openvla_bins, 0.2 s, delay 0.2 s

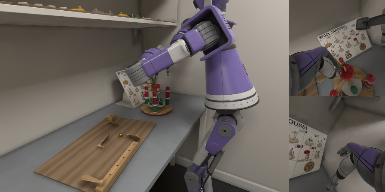R 172 -209 1333, -1 72 69, -14 -69 71, 96, tips 15 -12 123, 21 106 124, 4 106 125, -13 107 122. L 64 -111 1131, 20 84 51, 77 18 -61, 1, tips 15 -35 124, 16 -57 125, 7 -45 63, -10 -44 55. Base. Camera 501, -4 -94 -33

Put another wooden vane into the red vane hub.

128 128 128 128 128 128 255 128 128 128 128 128 128 128 128 128 128 128 128 126 131 130 122 125 121 0 129 128 128 128 128 128 128 128 128 128 128 128 128 128 128
